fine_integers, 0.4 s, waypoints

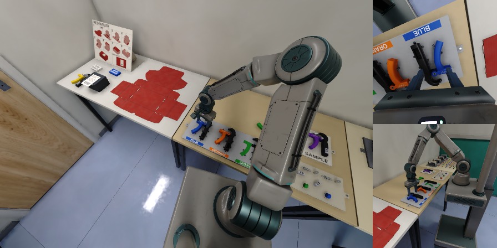R 455 208 890, 1 1 -100, 44 90 1, 58. Base. Camera -9 171 1563, 53 16 -84, 29 -96 0
45485,20787,89027,7004,30505,187,5788,0,0,0

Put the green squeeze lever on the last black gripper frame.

46975,14772,89855,17439,26105,126,5788,2,0,1
